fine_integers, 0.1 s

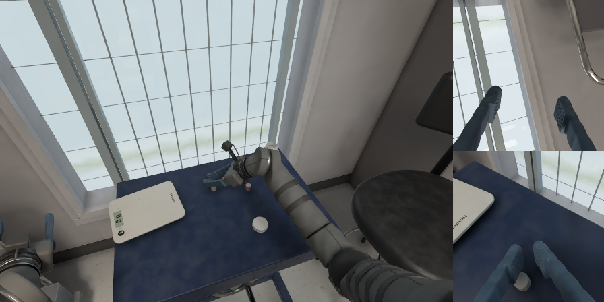R 667 -148 798, 51 57 -64, 75 -67 0, 14. L 525 317 954, 89 32 -33, -19 91 37, 72. Camera 100 -26 1435, 72 -24 -65, -31 -95 0
66730,-14818,79840,-23433,-10517,-10983,1435,52527,31700,95379,559,19410,5088,7227

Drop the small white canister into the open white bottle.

64585,-15961,81501,-23575,-10453,-10910,5435,52520,31696,95387,561,19409,5088,7227
